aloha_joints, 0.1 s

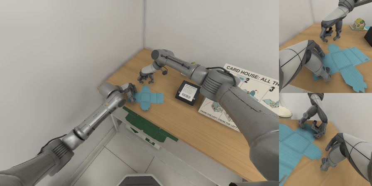R joints 62 23 -59 54 95 -59 -57, 732 -58 822, -1 -1 -100, 9 100 -1, 17, tips 16 27 122, 17 74 124, 7 47 80, -10 43 72. L joints 23 17 -37 96 25 -54 51, 632 12 807, -7 -54 -84, -99 10 1, 29, tips 15 -19 122, 16 -81 124, 7 -47 80, -11 -44 72. Torso joints 775. Base. Head -1 51. Camera 128 -1 1468, 62 -1 -78, -2 -100 0
[0.394, 0.298, -0.646, 1.667, 0.443, -0.947, 0.888, 0.28, 0.015, -0.019, 0.122, 0.016, -0.081, 0.124, 0.007, -0.047, 0.080, -0.011, -0.044, 0.072, 1.080, 0.408, -1.038, 0.945, 1.666, -1.032, -0.988, 0.16, 0.016, 0.027, 0.122, 0.017, 0.074, 0.124, 0.007, 0.047, 0.080, -0.010, 0.043, 0.072, 0.775, 0.000, 0.000, 0.000, -0.019, 0.894]

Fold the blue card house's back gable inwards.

[0.390, 0.296, -0.652, 1.640, 0.451, -0.927, 0.873, 0.34, 0.014, -0.017, 0.124, 0.014, -0.089, 0.126, 0.007, -0.048, 0.080, -0.012, -0.043, 0.071, 1.079, 0.383, -1.035, 0.891, 1.662, -1.026, -1.023, 0.17, 0.016, 0.027, 0.123, 0.017, 0.073, 0.123, 0.007, 0.047, 0.080, -0.010, 0.043, 0.072, 0.774, 0.000, 0.000, 0.000, -0.019, 0.894]
